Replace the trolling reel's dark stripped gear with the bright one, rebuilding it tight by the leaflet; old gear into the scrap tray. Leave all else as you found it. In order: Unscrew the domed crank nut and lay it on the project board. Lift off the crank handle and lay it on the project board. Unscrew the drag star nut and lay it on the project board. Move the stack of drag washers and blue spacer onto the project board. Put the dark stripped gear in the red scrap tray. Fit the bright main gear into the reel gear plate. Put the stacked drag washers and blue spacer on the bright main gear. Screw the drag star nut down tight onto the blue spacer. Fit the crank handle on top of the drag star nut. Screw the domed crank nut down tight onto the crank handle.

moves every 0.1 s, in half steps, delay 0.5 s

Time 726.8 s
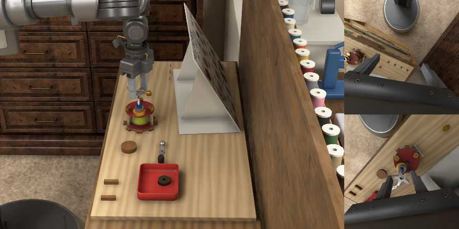C533 R471727624500600500552500585048e465629570 L415694692500600500478500597110e430609749

R501512502
R500512500
R499512498500498500500
R499512498
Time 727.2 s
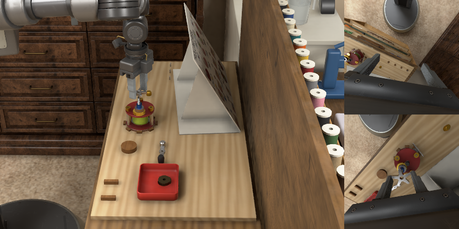C533 R471727623500600500552500585048e465629570 L415694692500600500478500597110e431609749

R500512500
R498512501
R498512501e502502504
R500512500
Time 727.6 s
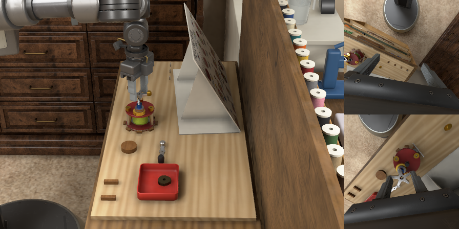C533 R471730624500600500552500585048e465631571 L415694692500600500478500597110e431609749

R501512502
R500512500
R500512500
R500508500
